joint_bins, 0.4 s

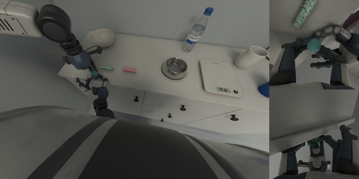R joints 33 -10 104 98 -59 51 150, 471 276 8, 83 55 -7, -55 84 0, 28, tips 0 -27 145, 23 78 145, 0 19 143, -23 78 145. L joints 149 63 47 131 -85 -72 97, 476 285 32, 2 0 -100, -82 -58 -1, 30, tips 0 23 144, 23 -19 145, 0 -24 146, -23 -78 145. Torso joints 93. Camera 241 11 405, 45 9 -89, 20 -98 0

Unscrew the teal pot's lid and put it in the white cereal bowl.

128 128 128 131 131 130 124 26 128 128 128 128 128 128 128 128 128 128 128 128 129 128 128 129 128 128 108 30 128 128 128 128 128 128 128 128 128 128 128 128 128
